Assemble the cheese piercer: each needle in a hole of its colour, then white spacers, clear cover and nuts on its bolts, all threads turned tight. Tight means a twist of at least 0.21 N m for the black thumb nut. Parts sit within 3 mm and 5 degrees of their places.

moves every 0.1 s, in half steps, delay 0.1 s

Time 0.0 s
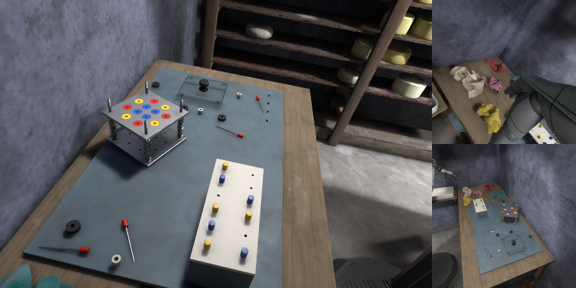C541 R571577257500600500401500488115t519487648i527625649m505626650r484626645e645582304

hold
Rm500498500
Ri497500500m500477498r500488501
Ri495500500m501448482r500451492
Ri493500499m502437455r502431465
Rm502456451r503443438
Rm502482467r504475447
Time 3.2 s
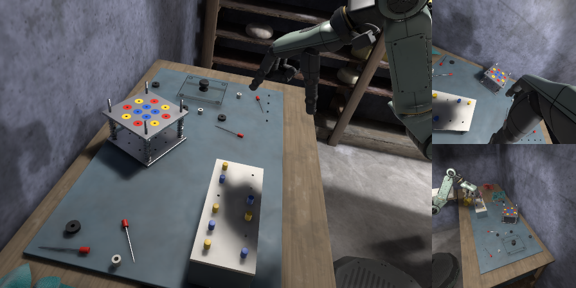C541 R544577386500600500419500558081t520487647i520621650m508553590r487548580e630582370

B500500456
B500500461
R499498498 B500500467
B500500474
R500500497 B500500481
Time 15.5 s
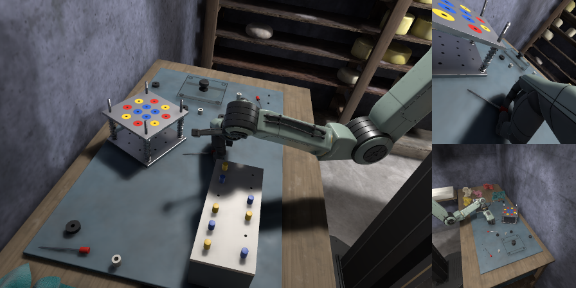C541 R518651411500600501494499600002t522540629i524569631m508553578r486551570e609608388

Rt500497500i500502500
Rt500494500i499507500m500499503r500499502
Rt500496500m500499507r500498506
Rm500500507r500499506
Rm500500507r500499506
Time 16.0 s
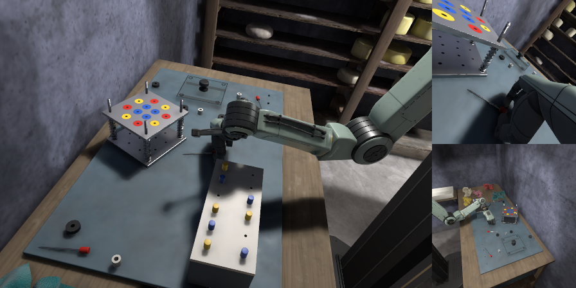C541 R518651411500600501494499600009t522535629i524576631m508552581r486550572e609608388

Rm500500505r500499504
Rr501499503
hold
Rm500500501r500500501
hold
R500498500
R500484500
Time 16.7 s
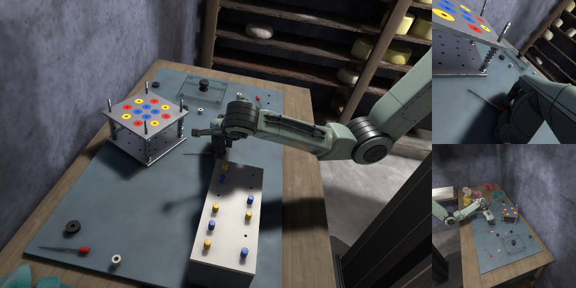C541 R518651411500600501494499600010t522535629i523577631m508552589r486548579e609608388

R500468500
R502452506500496500500
R507444512499488498500
R514442525500478500500
R521448542500468500500
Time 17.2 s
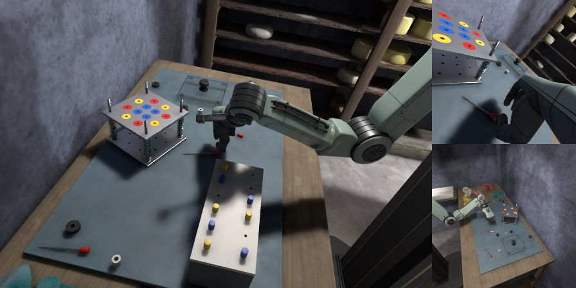C541 R519639413500600500487500599010t522535629i523577631m508552589r486548580e609608389

R529456556500464500500
R533466563500464500500
R535476566500464500500
R537482570500464500500
R537486572500464500500
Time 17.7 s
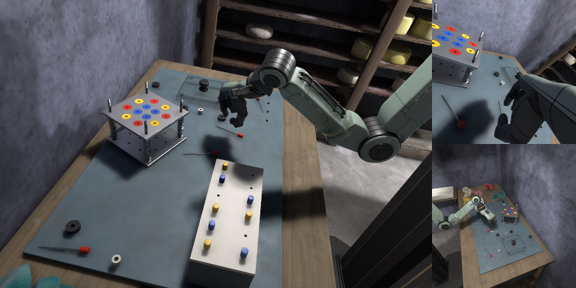C541 R528629430500600500454500589010t522535629i523577631m508552589r486548580e620611394

R537490572501466502500
R536494571501466502500
R536498568502466499500
R536500568502468499500
R536502568501470502500
